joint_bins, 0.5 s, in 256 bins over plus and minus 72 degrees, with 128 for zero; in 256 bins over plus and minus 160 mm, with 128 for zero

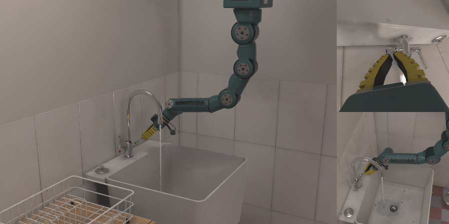R joints -7 -3 17 71 22 -42 -32, 497 63 950, 64 33 -69, -46 89 0, 6. Torso joints 541. Base. Camera -628 1791 1633, 48 -84 -26, -87 -49 0

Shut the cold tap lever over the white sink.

129 134 129 125 129 125 128 1 128 128 128 128
